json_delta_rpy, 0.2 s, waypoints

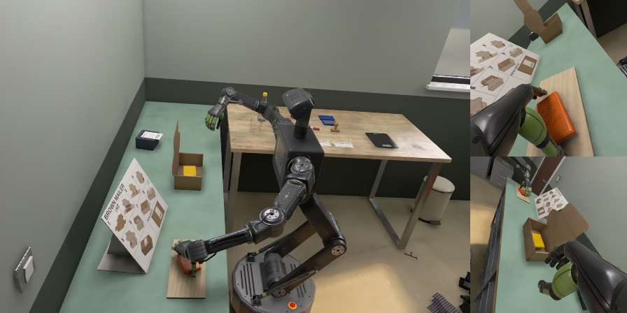R 404 -407 200, 11 14 -98, 56 81 17, 36, tips 15 21 124, 21 72 125, 4 72 125, -13 73 121, -28 75 110. L 517 465 25, 4 -10 -99, -37 92 -11, 96, tips 15 21 118, 20 -111 122, 4 -115 120, -13 -116 117, -29 -113 96. Base. Camera 498 1510 1130, -10 -86 -50, -99 7 9

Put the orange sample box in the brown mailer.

{"right": {"position": {"x": -0.1, "y": 0.2, "z": -0.1}, "grip": 0.37, "thumb": {"thumb_x": 0.3, "thumb_y": 0.2, "thumb_z": -0.1}, "ring": {"ring_x": 0.0, "ring_y": -0.7, "ring_z": -0.1}, "little": {"little_x": 0.0, "little_y": 0.2, "little_z": 0.0}}, "left": {"position": {"x": 0.0, "y": -0.2, "z": -1.6}, "rotation": {"roll": 0.1, "pitch": 0.0, "yaw": 0.0}, "thumb": {"thumb_x": -0.1, "thumb_y": 0.2, "thumb_z": -0.1}, "index": {"index_x": 0.2, "index_y": -3.2, "index_z": -3.1}, "ring": {"ring_x": 0.0, "ring_y": -0.2, "ring_z": -0.1}}}
